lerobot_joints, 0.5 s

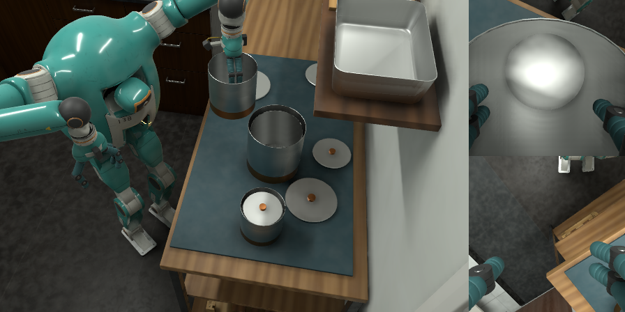R joints 125 89 -91 122 118 -90 -32, 353 -258 1112, 0 0 -100, 0 100 0, 82, tips 0 -50 146, 12 49 147, -12 49 147. L joints 123 76 -79 105 121 -102 21, 393 221 1187, -1 1 -100, -80 60 1, 103, tips 0 55 150, 12 -64 148, -12 -65 148. Torso joints 474. Base. Camera 1077 -494 2051, -42 45 -79, 73 69 0
{"right_j1.pos": 124.7, "right_j2.pos": 88.6, "right_j3.pos": -91.4, "right_j4.pos": 122.4, "right_j5.pos": 117.9, "right_j6.pos": -90.0, "right_j7.pos": -32.4, "right_grip.pos": 65, "right_thumb_x.pos": 0.0, "right_thumb_y.pos": -50.3, "right_thumb_z.pos": 145.5, "right_index_x.pos": 11.5, "right_index_y.pos": 49.1, "right_index_z.pos": 146.8, "right_middle_x.pos": -11.5, "right_middle_y.pos": 49.1, "right_middle_z.pos": 146.8, "left_j1.pos": 123.4, "left_j2.pos": 76.4, "left_j3.pos": -79.4, "left_j4.pos": 105.1, "left_j5.pos": 121.3, "left_j6.pos": -102.1, "left_j7.pos": 21.3, "left_grip.pos": 81, "left_thumb_x.pos": 0.0, "left_thumb_y.pos": 55.1, "left_thumb_z.pos": 149.8, "left_index_x.pos": 11.5, "left_index_y.pos": -64.4, "left_index_z.pos": 148.3, "left_middle_x.pos": -11.5, "left_middle_y.pos": -64.6, "left_middle_z.pos": 148.2, "t1.pos": 474.0, "forward.pos": 0.0, "left.pos": 0.0, "turn_left.pos": 0.0}

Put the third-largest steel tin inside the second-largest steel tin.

{"right_j1.pos": 124.6, "right_j2.pos": 88.6, "right_j3.pos": -91.5, "right_j4.pos": 122.5, "right_j5.pos": 117.8, "right_j6.pos": -89.9, "right_j7.pos": -32.5, "right_grip.pos": 66, "right_thumb_x.pos": 0.0, "right_thumb_y.pos": -50.9, "right_thumb_z.pos": 145.6, "right_index_x.pos": 11.5, "right_index_y.pos": 49.4, "right_index_z.pos": 146.8, "right_middle_x.pos": -11.5, "right_middle_y.pos": 49.4, "right_middle_z.pos": 146.8, "left_j1.pos": 120.0, "left_j2.pos": 66.5, "left_j3.pos": -80.8, "left_j4.pos": 81.7, "left_j5.pos": 113.8, "left_j6.pos": -105.7, "left_j7.pos": 6.8, "left_grip.pos": 100, "left_thumb_x.pos": 0.0, "left_thumb_y.pos": 100.5, "left_thumb_z.pos": 128.0, "left_index_x.pos": 11.5, "left_index_y.pos": -108.5, "left_index_z.pos": 122.3, "left_middle_x.pos": -11.5, "left_middle_y.pos": -105.8, "left_middle_z.pos": 124.2, "t1.pos": 474.5, "forward.pos": 0.0, "left.pos": 0.0, "turn_left.pos": 0.0}
